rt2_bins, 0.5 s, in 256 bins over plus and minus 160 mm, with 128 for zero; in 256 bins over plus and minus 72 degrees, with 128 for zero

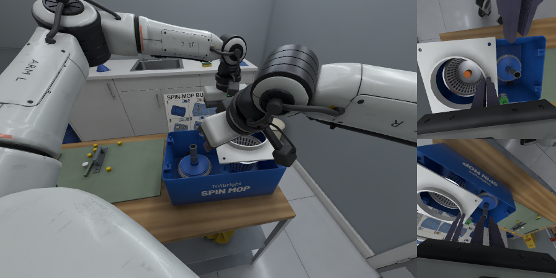R 392 210 292, 23 53 -82, -92 40 0, 12. L 515 241 238, 0 1 -100, -71 71 1, 4. Base. Head 34 40. Camera 140 47 567, 63 43 -65, 56 -83 0

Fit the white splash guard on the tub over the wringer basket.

0 128 128 128 128 128 128 230 129 126 116 128 128 127 255 128 128 128 128 128
